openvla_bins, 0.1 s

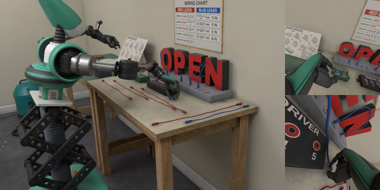R 180 11 1740, 10 97 -21, 99 -11 -2, 11, tips 15 28 124, 16 66 125, 6 43 74, -10 40 66, -22 39 59. L -178 -336 2112, 63 76 -17, -56 29 -78, 11, tips 15 -28 125, 15 -66 126, 7 -43 74, -10 -40 66, -21 -39 59. Base. Camera 578, -6 -95 -31

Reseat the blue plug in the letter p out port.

128 128 128 128 128 128 27 128 130 128 128 127 128 128 128 128 128 128 128 128 128 128 128 128 128 128 128 128 30 128 128 128 128 128 128 128 128 128 128 128 128 128 128 128 128 128 128
